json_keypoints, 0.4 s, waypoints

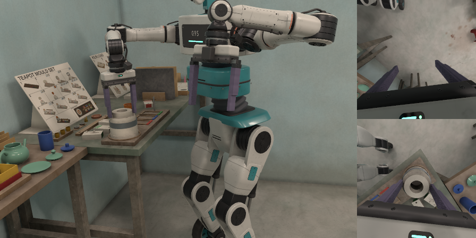R 466 -86 118, 0 0 -100, 100 -6 0, 94. L 405 421 233, 20 6 -98, -26 97 0, 128. Base. Camera 1024 1227 496, -51 -81 -29, -84 55 -6
{"right": {"points": [466.5, -85.4, 237.7, 409.6, -82.0, 117.7, 523.3, -89.1, 117.6]}, "left": {"points": [380.8, 414.6, 350.2, 386.2, 492.8, 233.0, 424.2, 349.8, 232.7]}, "base": [0.0, 0.0, 0.000]}

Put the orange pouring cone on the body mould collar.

{"right": {"points": [462.1, -93.6, 267.2, 411.5, -90.6, 147.3, 512.2, -96.9, 147.1]}}
